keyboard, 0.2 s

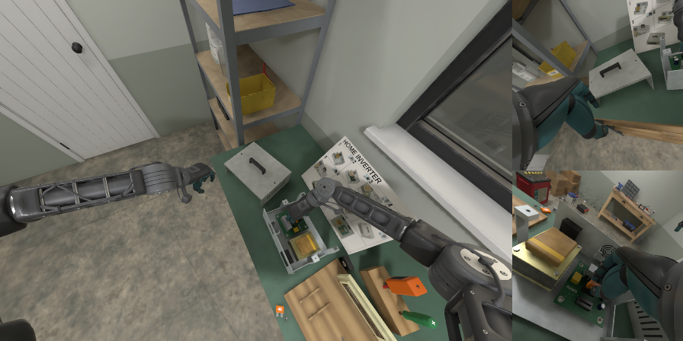R 172 754 207, -2 100 -1, -92 -2 -39, 4, tips 15 37 124, 23 56 125, 8 56 125, -10 43 56. L -189 593 293, 0 100 0, -53 -1 -85, 26, tips 15 -18 124, 15 -75 126, 7 -43 74, -10 -41 66. Base. Head 11 59. Camera 824, 0 86 52, 100 0 0

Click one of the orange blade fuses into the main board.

R> r5 x4
